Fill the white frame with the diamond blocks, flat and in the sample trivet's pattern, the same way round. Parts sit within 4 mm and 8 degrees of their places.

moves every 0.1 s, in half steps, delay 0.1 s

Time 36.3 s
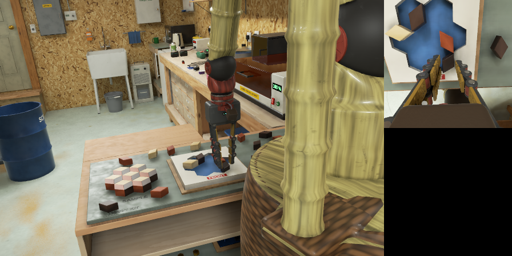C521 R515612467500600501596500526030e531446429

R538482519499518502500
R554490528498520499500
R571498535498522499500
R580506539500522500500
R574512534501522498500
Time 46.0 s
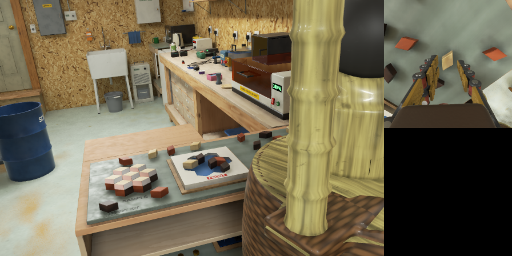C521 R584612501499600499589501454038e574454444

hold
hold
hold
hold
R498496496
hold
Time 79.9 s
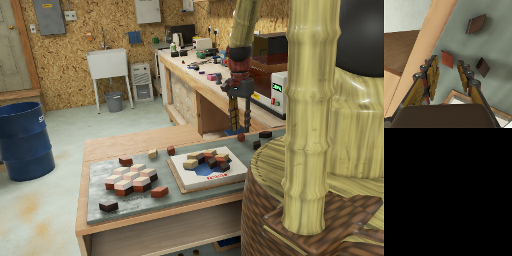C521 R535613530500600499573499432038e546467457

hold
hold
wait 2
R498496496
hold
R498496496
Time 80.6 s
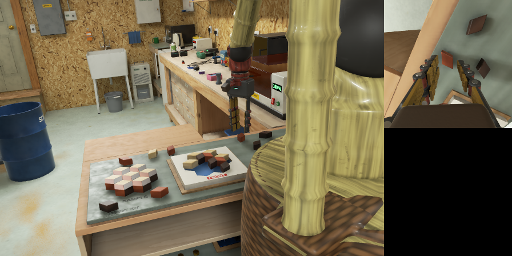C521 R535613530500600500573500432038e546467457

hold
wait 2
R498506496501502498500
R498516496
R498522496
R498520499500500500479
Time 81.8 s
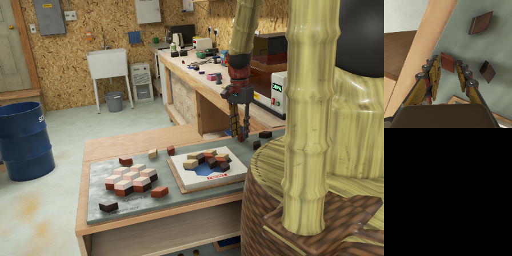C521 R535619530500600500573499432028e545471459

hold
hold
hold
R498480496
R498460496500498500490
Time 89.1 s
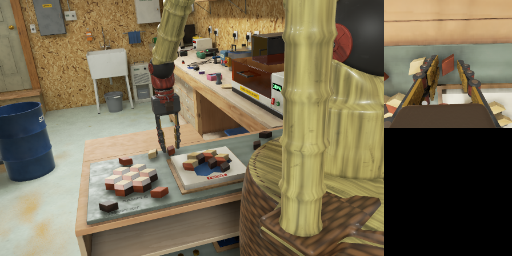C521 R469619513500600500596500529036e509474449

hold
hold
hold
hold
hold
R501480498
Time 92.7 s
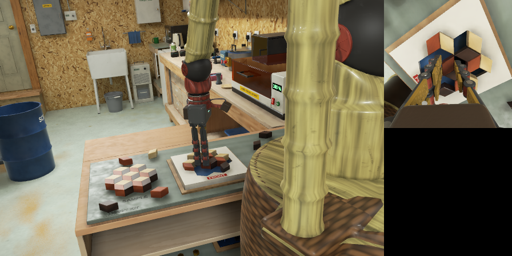C521 R498615474500600500525500597024e522451432

R503500499499500502505
hold
hold
hold
hold
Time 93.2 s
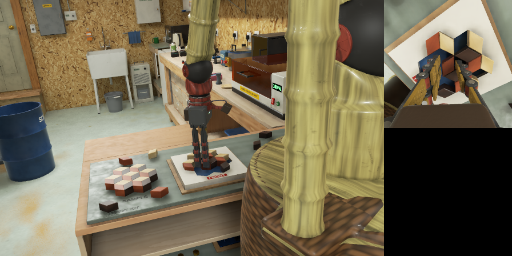C521 R499616474500600499525501597030e522452433

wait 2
R501480498
R504466498
R513466499502504501500
R527476499500508500508
R549482500500514500500
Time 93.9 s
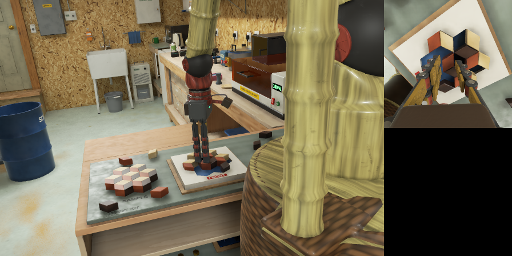C521 R499611474499600500526500596030e524448431

R569488502500518500500
R589492501500518500500
R604494501498518499500
R609496500499518497500
R609498500501518498500
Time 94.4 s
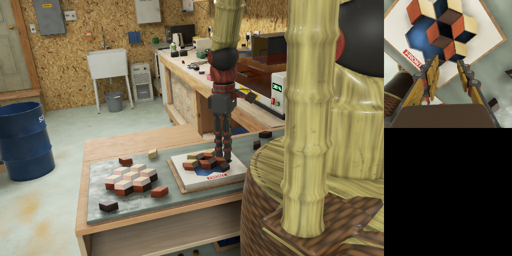C521 R519608475499600499541501591038e536444431

R608498499501518498500
R607498501499518497500
R607498501499516497500
R608498499499518497500
R608498499501518498500
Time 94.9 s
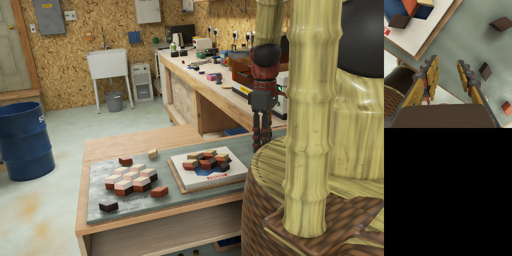C521 R548608476499600499555501583038e553443432

R608498499501518498500
R608502499499518497500
R603508499499518497500
R590514500501516496500
R573516500501516496500
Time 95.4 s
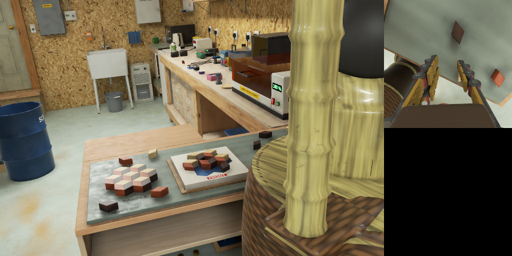C521 R578609476498600499569502573038e571445433

R550512498499514497500
R530506499499510497500
R512502496
R502498497501502498500
hold
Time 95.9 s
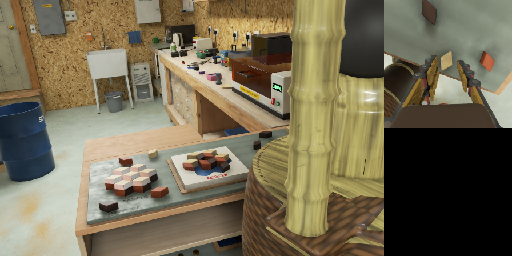C521 R590613477500600499576501565038e578448435

hold
hold
hold
hold
R497498498
hold
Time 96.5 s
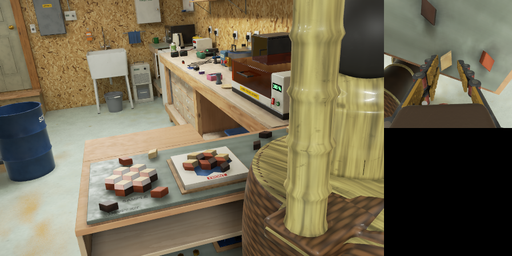C521 R590613477500600500576500565038e578448435

hold
hold
R496504495500498500500
R495514494
R496520495500498500500
R498520499500498500479
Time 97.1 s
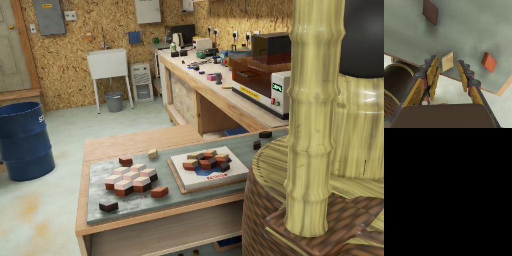C521 R589615476500600499576500565038e578449436

R499512497
R499504497
R499498497
hold
hold
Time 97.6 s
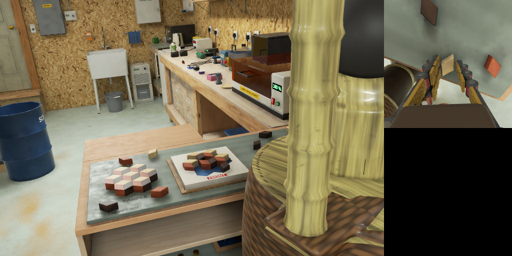C521 R589618476500600499575501566027e579452438

hold
hold
hold
R499480497
R498462496
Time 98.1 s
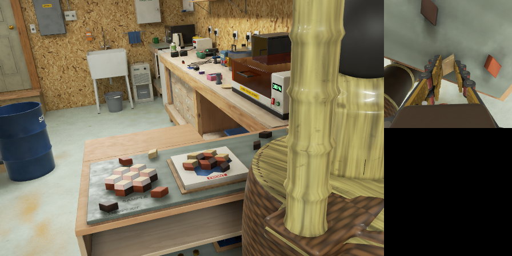C521 R589618476500600499575501566024e579452438

R492450494500492500500
R482452495500482500500
R469460496500472500500
R459472496500466500500
R446484494500466500500
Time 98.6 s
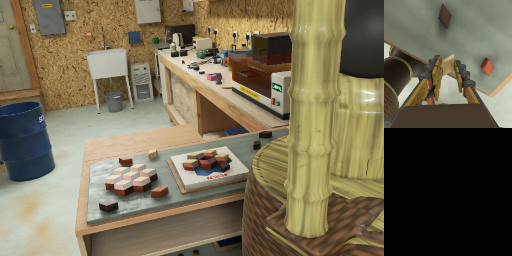C521 R584607476500600500564500577024e574444431

R432492492500466500500
R422494490499464502500
R415496489501464503500
R408496489501464503500
R401496488499464502500
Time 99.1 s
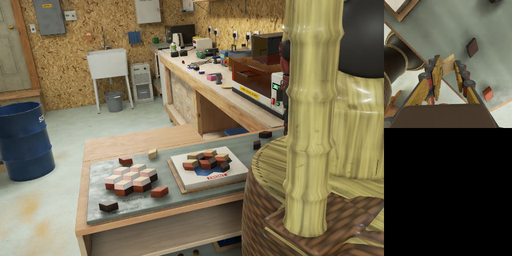C521 R564606474501600500535500594024e563441430

R399498488499464502500
R397498487501466503500
R397498487501466503500
R397496487501464503500
R399496488501464503500
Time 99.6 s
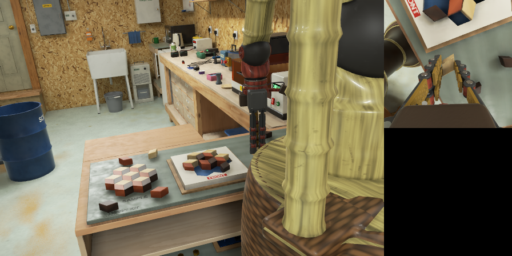C521 R536606471501600500501500600024e547441428

R406498488501464503500
R412498490498464503500
R418498492498464503500
R427496493501466503500
R435496492501466503500
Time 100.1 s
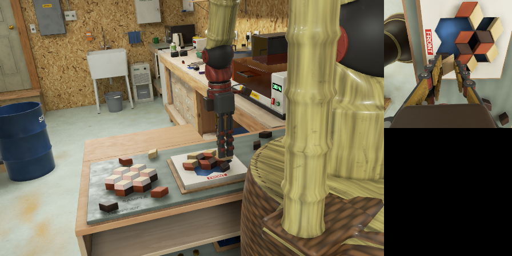C521 R512606468501600500467501595024e532442426

R446498494499464502500
R456504494499464502500
R466506496501464503500
R475506497501466503500
R485504497499472502500
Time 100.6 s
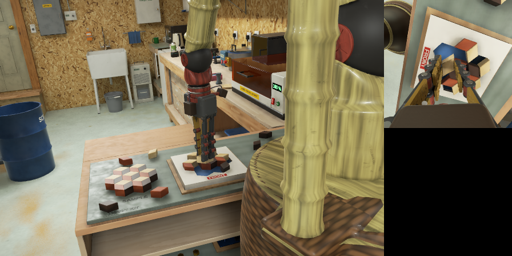C521 R498607467500600500438500578024e524444425

R494502498500480500500
hold
hold
hold
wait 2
R504498501
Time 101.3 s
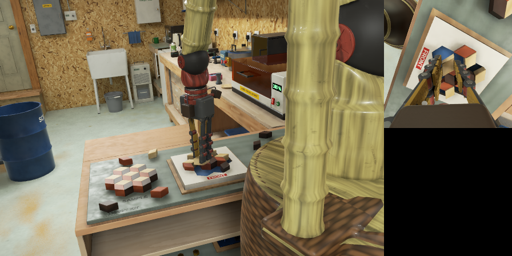C521 R497608467500600500429500570024e522445425

hold
hold
hold
R504502498
R504510498
R503518499
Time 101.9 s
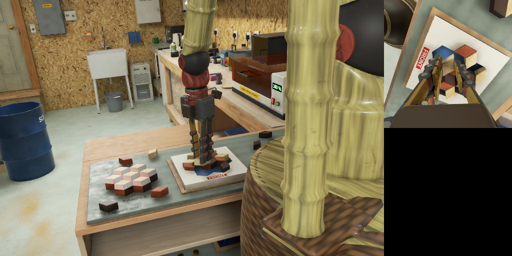C521 R497608467500600500429500570024e522445426

R503520499
R501520498
R501516498
R503510499
R503506499500500500510
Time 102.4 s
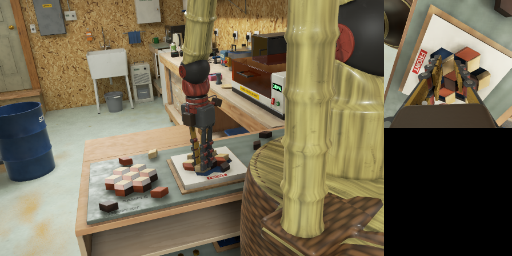C521 R497614467500600500429501570024e520450429

R503502499500500500505
hold
hold
hold
hold
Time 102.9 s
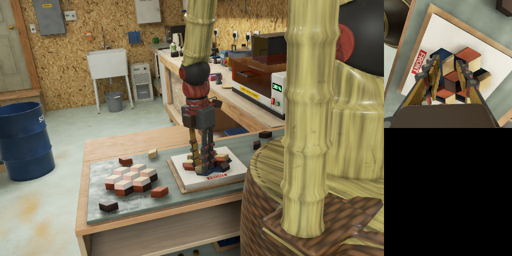C521 R497615467501600500429501570030e520451429

R501496498
hold
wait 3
R503480499
R501466498
R495466494
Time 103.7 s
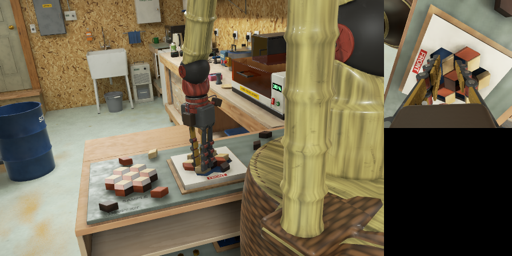C521 R497613467500600500429501570030e520449429

R486474485500498500508
R469482474
R455488464
R441492452499498502500
R432496443
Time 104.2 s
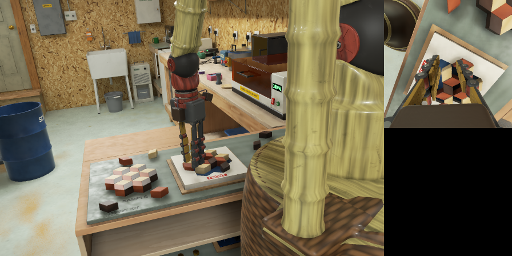C521 R490608462501600500428500570033e518445423

R429502438
R430508439499498502500
R441512449
R451514461499498502500
R468512473
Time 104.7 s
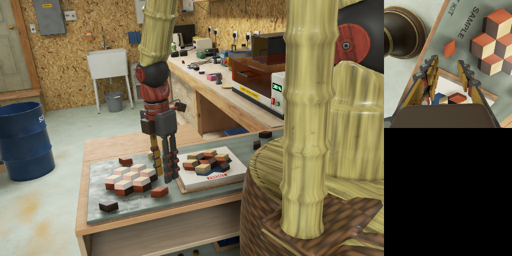C521 R470610446501600500427500568038e506447414

R483508483
R493502493
hold
R503496499
hold
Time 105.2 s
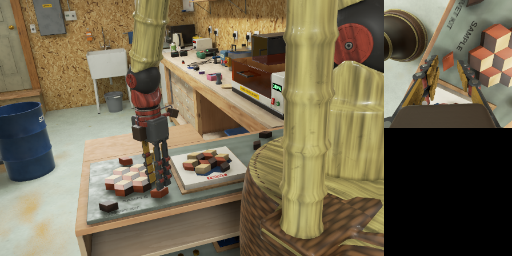C521 R466612443500600500427500568038e502449413

R503498499500498500500
R503506499500496500500
R503516499500494500500
R503522499
R503520499501498503479
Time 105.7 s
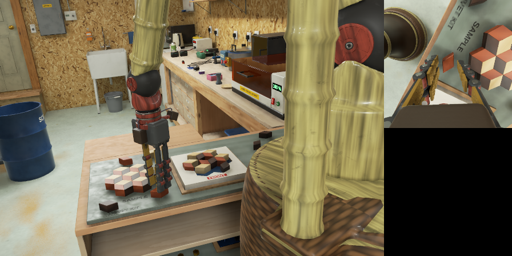C521 R466614443500600500425501566038e501450414

R504512498
R504504498500500500500
hold
R503498499
hold
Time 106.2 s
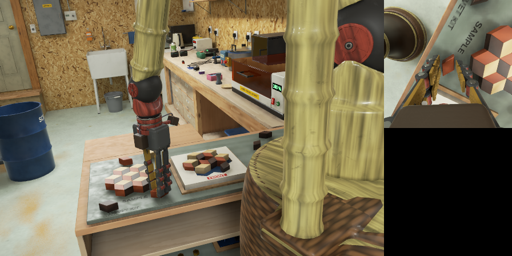C521 R466618442500600500425500566028e500453415

hold
hold
hold
R503480499500500500490
R504462501500502500500
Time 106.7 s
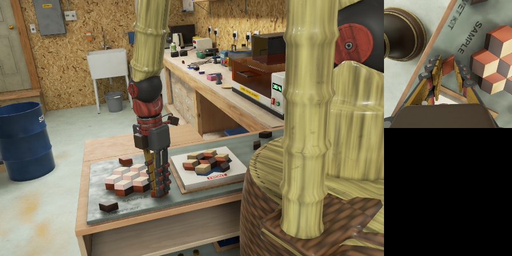C521 R466618442500600499425501566024e500453415

R510450502500510500500
R520452506500518500500
R529460515500526500500
R540472520500532500500
R549484527500536500500
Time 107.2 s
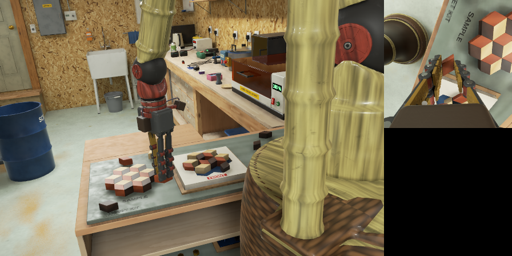C521 R471607445500600500436500577024e507445412

R559492531498536499500
R565496533500536500500
R566496534501536498500
R569496534501536498500
R568496535501534498500
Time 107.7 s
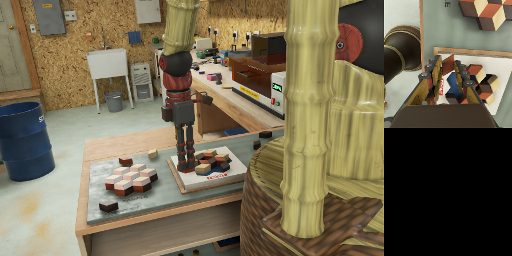C521 R487605454499600499466501594024e516442417

R565498533501534498500
R559498531501536498500
R552500527501536498500
R547502523501536498500
R538506519501536498500
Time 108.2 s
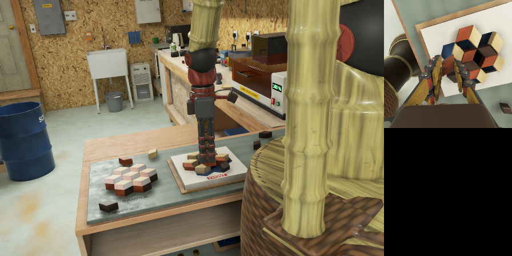C521 R503606462500600499499501600024e525442422

R527506514500534500500
R517504507500526500500
R512502504500518500500
R507500500501510498500
hold
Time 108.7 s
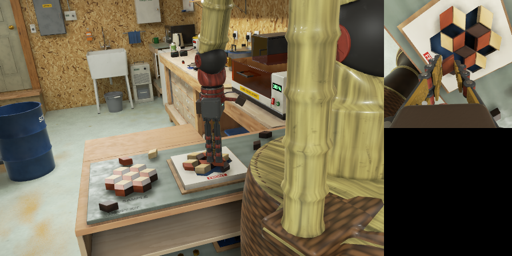C521 R508608466500600499524501597024e529443426

hold
hold
R499502497499502502500
R498508499
R500516500
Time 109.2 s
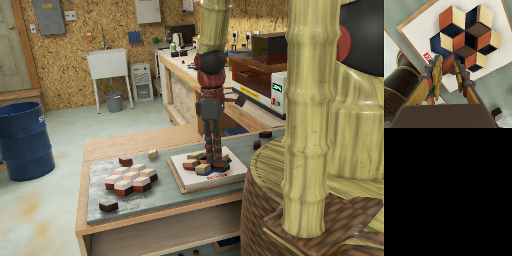C521 R508609465500600499525501597024e528444426

R501520498
R502520497
R502516497
R502510497
R501506498502502501510
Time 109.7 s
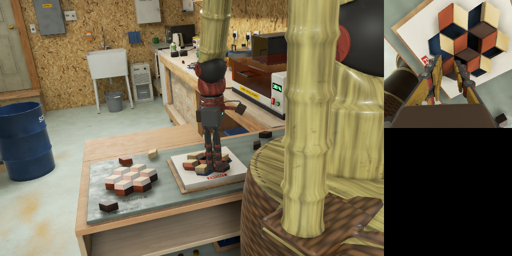C521 R508614465500600499525501597024e527448429

R501502498500500500505
R501498498500500500500
hold
hold
R503496499
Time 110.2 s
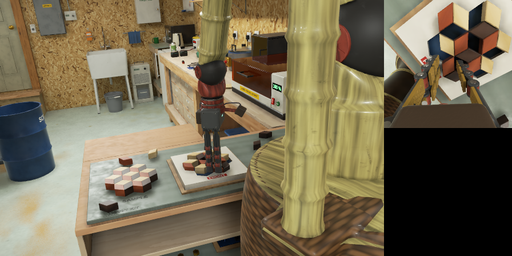C521 R507615465500600500526500597033e526449430

hold
hold
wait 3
R501482498
R504468498
R513466502500506500500
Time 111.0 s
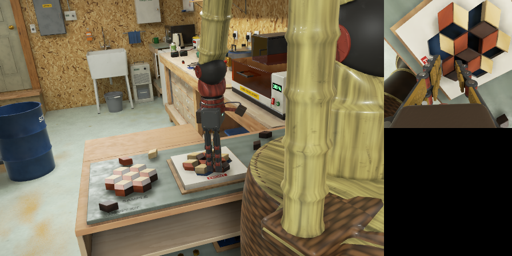C521 R507614465500600499526501597029e527448429

R528476502500512500509
R548484509500516500500
R569488516500520500500
R590492521500522500500
R603496523498522499500
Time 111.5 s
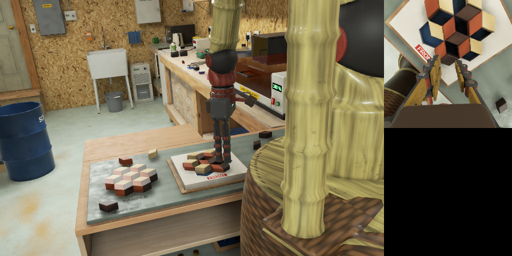C521 R517608467499600500537500593031e534443427

R609498522498522499500
R608498524501522498500
R606498523501522498500
R606498523499522497500
R607498521499522497500
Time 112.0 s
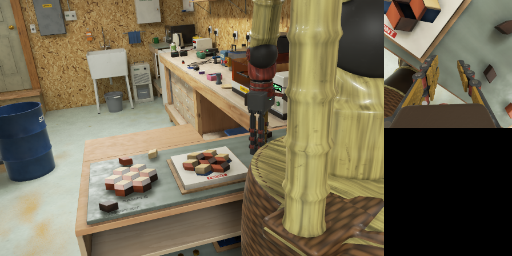C521 R545608474498600499556501583038e551443431

R607496521502522497500
R607496521502524497500
R606498523499524497500
R606498523499522497500
R606498523499522497500
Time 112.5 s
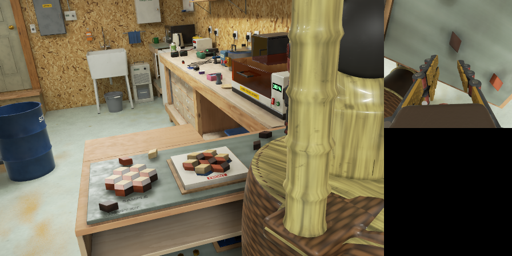C521 R575608481498600499572502569038e569445434

R606502523501522496500
R603508520501522496500
R590512518501522498500
R573514514501522498500
R549512510499518497500
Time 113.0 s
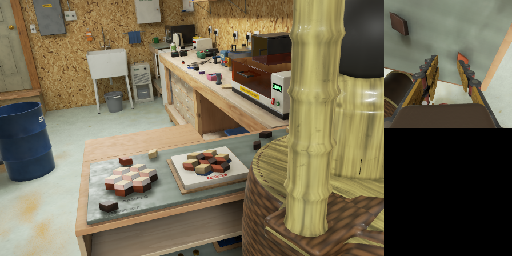C521 R602610488499600499585502553038e585451437

R528508505499512497500
R512502501
R502498497501502498500
hold
hold
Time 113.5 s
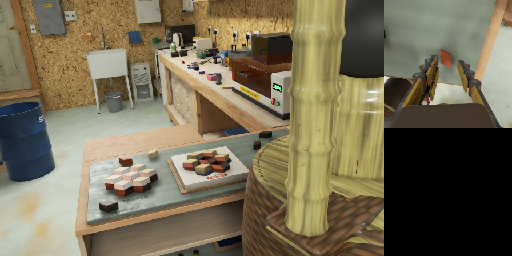C521 R610613490499600499590501544038e589454439

hold
hold
R497496498
R495496497
hold
hold
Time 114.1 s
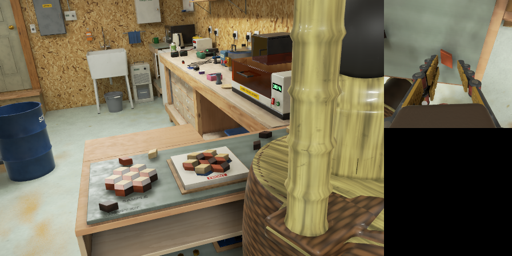C521 R609613490500600499590501544038e589454439

hold
R497506498
R495516497
R497520498
R498518499501500498478
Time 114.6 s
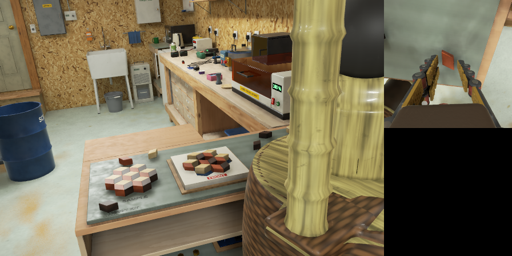C521 R609616489500600499590501544038e589455440

R499512497
R498504496
R499498497
hold
hold
